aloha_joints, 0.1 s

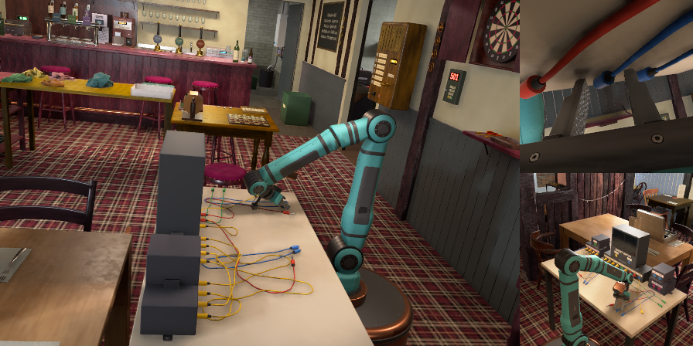R joints 12 -7 134 -27 102 154, 322 -154 17, -76 -29 -58, 35 -94 0, 37. Camera 1056 1527 767, -32 -89 -32, -95 30 12
[0.206, -0.130, 2.332, -0.464, 1.778, 2.686, 0.34]

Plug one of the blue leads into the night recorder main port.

[0.205, -0.127, 2.335, -0.464, 1.780, 2.688, 0.34]
